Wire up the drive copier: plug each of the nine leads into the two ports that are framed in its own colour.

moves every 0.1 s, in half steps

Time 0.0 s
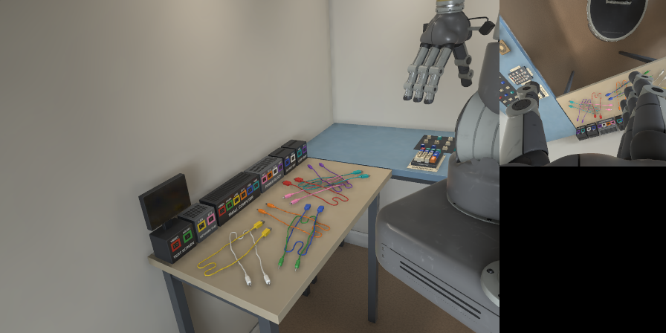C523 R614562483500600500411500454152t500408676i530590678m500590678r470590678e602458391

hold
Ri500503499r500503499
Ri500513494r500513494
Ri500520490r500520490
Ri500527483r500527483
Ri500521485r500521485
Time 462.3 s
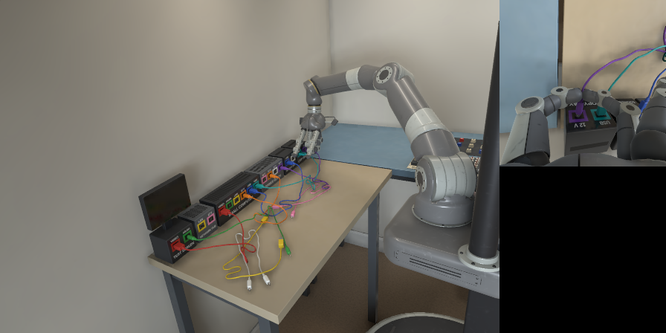C523 R549653620489598482449479417000t500487659i530625657m500508661r470625657e607570549

Ri500492507r500492507
Ri500492506r500492506
Ri500492506r500492506
Ri500492506r500492506
Ri500492505r500492505
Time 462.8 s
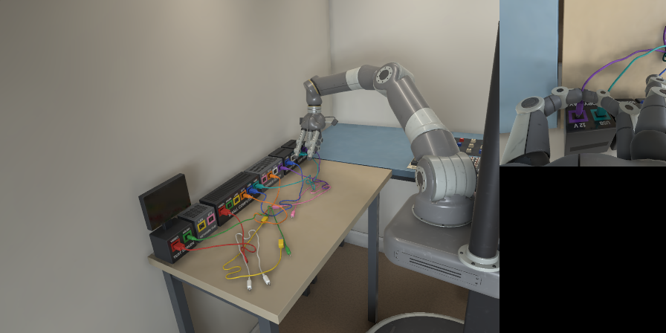C523 R549653620489598482449479417000t500488658i530613667m500506660r470613667e607570549

R496500502i500492505r500492505
R495498503i500494504
R491498505t500508495i500493504m500487492r500494504
R489498507t500509494i500495502m500485490
R487500507t500511493i500498501m500483489
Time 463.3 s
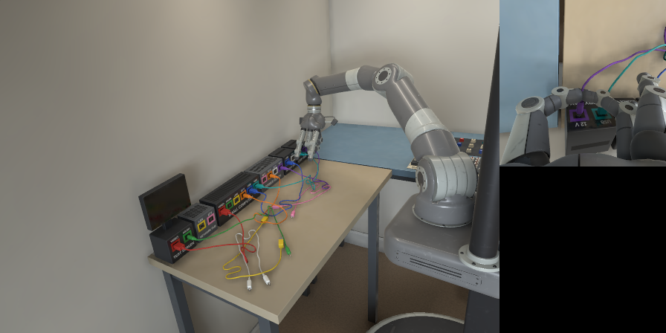C523 R549653621489598482448479417000t500488658i530601674m500506660r470602673e606571550

R485500506t500512492i500497501m500481487r500500499
R485500503t500513491i500496502m500479485
R482498501t500515490m500477483r500500499
R489498501i500496501m500477484r500495502
R492496501r500494503
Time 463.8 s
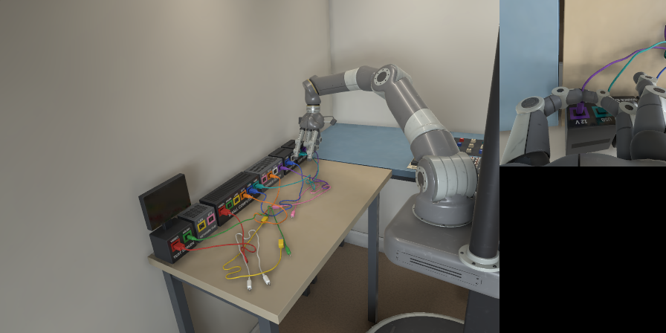C523 R548653621489598482448479417000t500489658i530596676m500506660r470600674e606572550

R492498504r500494503
R492500504
R490502502
R492504501
R490502500
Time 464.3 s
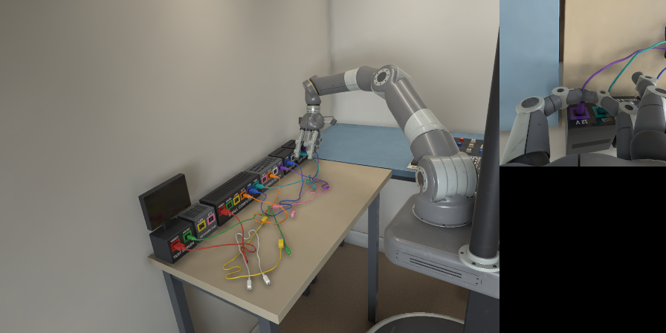C523 R548653621489598482448479417000t500489657i530595676m500506659r470594677e606572550

R488500498
R489498501
R490498502
hold
R492500501
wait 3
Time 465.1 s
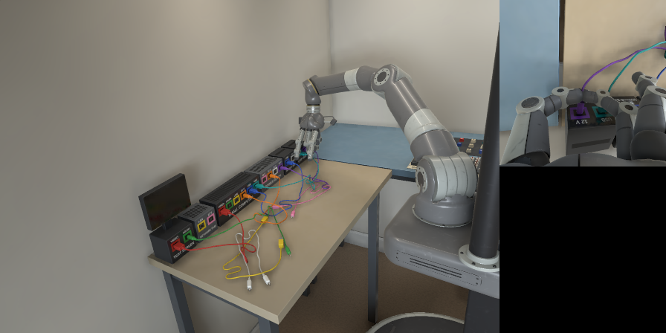C523 R548653621489598482448479417000t500489657i530595676m500506660r470594677e606572550

R496500499t500512492i500503499m500480486r500503498e502506504
R501500498t500503496i500514493m500493493r500515492
Rt500493500i500518490m500508499r500522487
R500496500t500490501i500522486m500514501r500524484
R501484498t500489502i500518487m500514502r500517487
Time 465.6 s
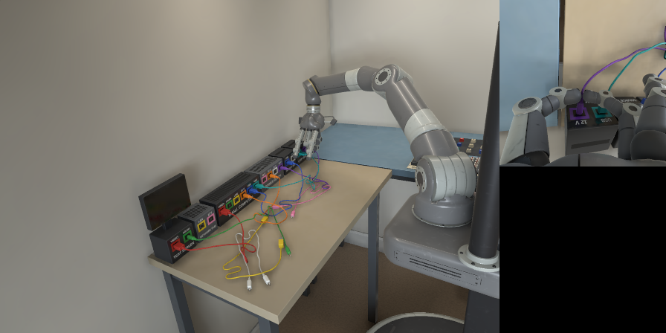C523 R548653621489598482449479417006t500484657i530613666m500513659r470615664e607572550

R502474494t500493501m500509501
R498472480t500497500m500503500
R491474467501498498500t500500499i500502498m500499500
R480478448501496498500t500501500m500499500
R470482432501496498500
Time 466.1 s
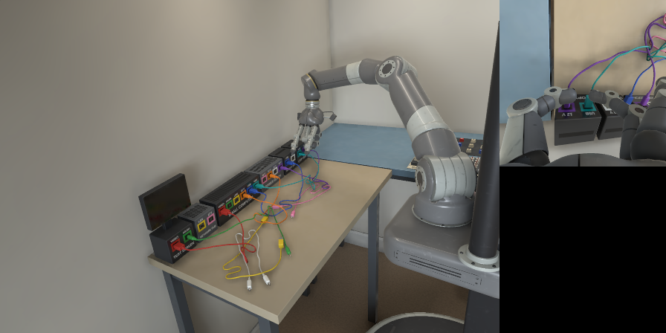C523 R546646614490598483450480416019t500478657i530624657m500520660r470624657e609564545

R462484413504496498500
R456480398504494498500e514440454
R453478390503494497500e506446454
R451480391503494497500
R448480389504494498500
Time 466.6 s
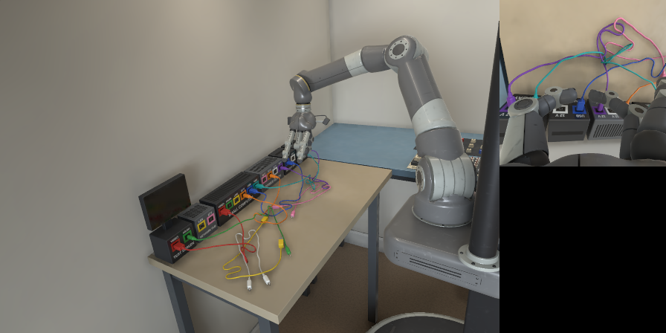C523 R534641586493599487454485413018t500478658i530624657m500520660r470625657e610548532

R451478389503494500500
R451478389501492498500
R450478390503492497500
R450478390504494498500e484468456
R453478390503494500500
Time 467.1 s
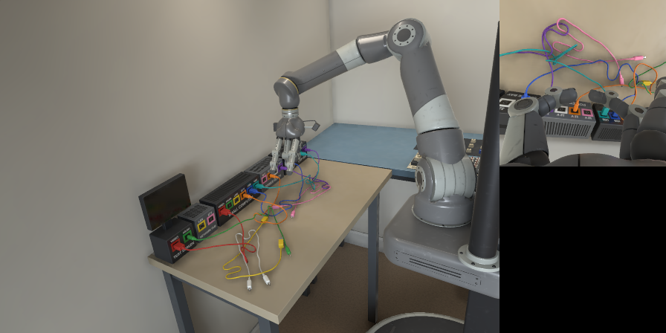C523 R519635555496600491459490409018t500478658i530624657m500520660r470625657e606536518

R451480391503494500500
R450480390503494497500
R450480390503494497500
R451480391503494500500
R451480389503492500500
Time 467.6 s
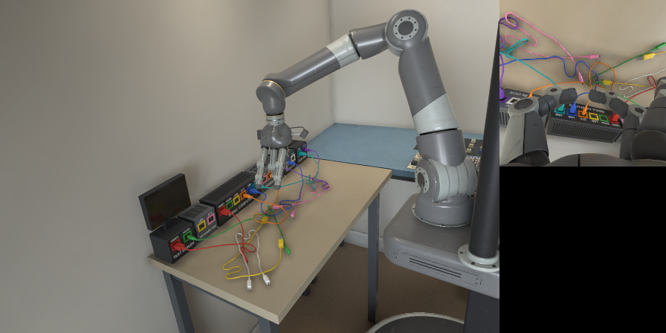C523 R506630524498600495464494407018t500478658i530624657m500520660r470625657e598529505

R451478389503492500500
R450480393504494498500e465498480
R452480394504494498500e463502486
R457482404503494500500e463504486
R464486420503496500500
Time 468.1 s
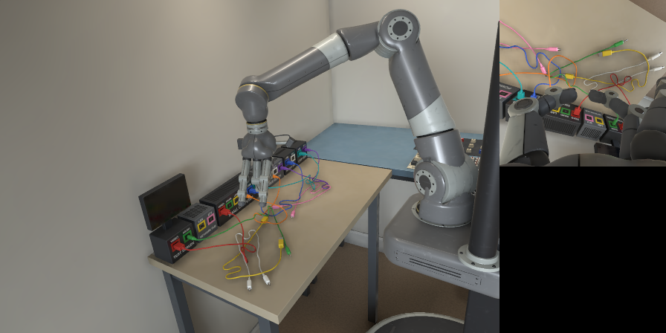C523 R493624494500600499470499405018t500478658i530624657m500520660r470625657e588529499

R474490443
R483492463500498500500
R492496481
hold
hold
